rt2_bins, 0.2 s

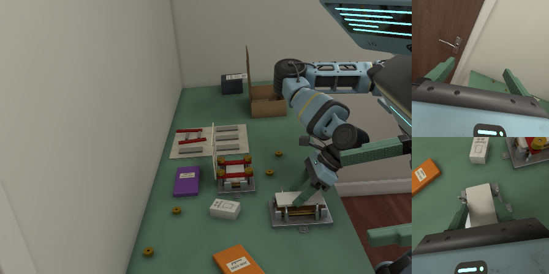R 429 -10 885, 66 0 -75, 0 -100 0, 57. L 430 491 1230, 98 -5 -18, 0 -96 27, 110. Base. Camera 571 881 1506, 8 -90 -43, -99 -4 -11

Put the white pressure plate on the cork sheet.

0 129 129 126 128 128 128 131 128 128 128 128 128 128 0 128 128 128
